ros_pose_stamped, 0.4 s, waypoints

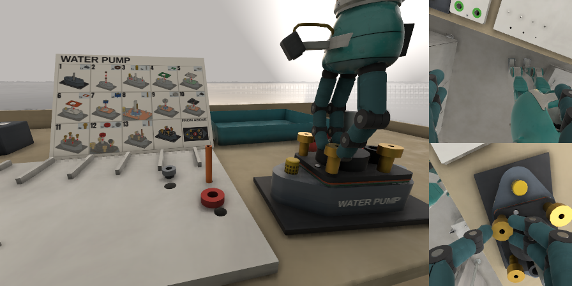R 311 -295 114, -1 -1 -100, 82 -58 -1, 17, tips 0 -18 146, 12 17 147, -12 16 147. L 344 275 398, 0 0 -100, 0 -100 0, 126, tips 0 75 145, 12 -74 147, -12 -74 147. Base. Head -29 18. Camera 190 -45 188, 83 -45 -31, -48 -88 0
right_pose: {position: {x: 0.3108, y: -0.2953, z: 0.1135}, orientation: {x: -0.888, y: -0.460, z: 0.006, w: 0.000}}
right_gripper: {position: 0.0172}
right_thumb: {thumb_x: 0.0000, thumb_y: -0.0176, thumb_z: 0.1456}
right_index: {index_x: 0.0115, index_y: 0.0169, index_z: 0.1466}
right_middle: {middle_x: -0.0115, middle_y: 0.0164, middle_z: 0.1469}
left_pose: {position: {x: 0.3437, y: 0.2752, z: 0.3979}, orientation: {x: 1.000, y: 0.001, z: 0.000, w: 0.000}}
left_gripper: {position: 0.1261}
left_thumb: {thumb_x: 0.0000, thumb_y: 0.0751, thumb_z: 0.1454}
left_index: {index_x: 0.0115, index_y: -0.0741, index_z: 0.1465}
left_middle: {middle_x: -0.0115, middle_y: -0.0741, middle_z: 0.1465}
base: {forward: 0.0000, left: 0.0000, turn_left: 0.000}
head: {pan: -0.499, tilt: 0.319}

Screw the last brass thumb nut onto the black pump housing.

right_pose: {position: {x: 0.3108, y: -0.2962, z: 0.1148}, orientation: {x: -0.675, y: -0.737, z: 0.003, w: 0.000}}
right_gripper: {position: 0.0231}
right_thumb: {thumb_x: 0.0000, thumb_y: -0.0206, thumb_z: 0.1456}
right_index: {index_x: 0.0115, index_y: 0.0199, index_z: 0.1466}
right_middle: {middle_x: -0.0115, middle_y: 0.0194, middle_z: 0.1469}
left_pose: {position: {x: 0.3437, y: 0.2754, z: 0.3977}, orientation: {x: 1.000, y: 0.001, z: 0.000, w: 0.000}}
base: {forward: 0.0001, left: 0.0000, turn_left: 0.000}
head: {pan: -0.496, tilt: 0.317}
